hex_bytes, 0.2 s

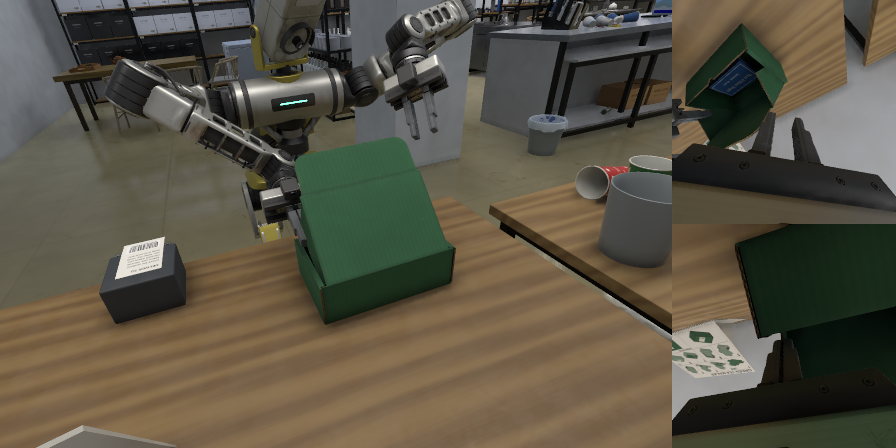R -80 344 537, 32 31 -90, 94 -1 33, 2. L 148 203 664, 7 70 -71, 84 -42 -34, 24. Base. Camera 448, -4 51 86, 100 8 0

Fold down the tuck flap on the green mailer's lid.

800800800800800800FFF6AC8607BB8FB901A15C7D800800800
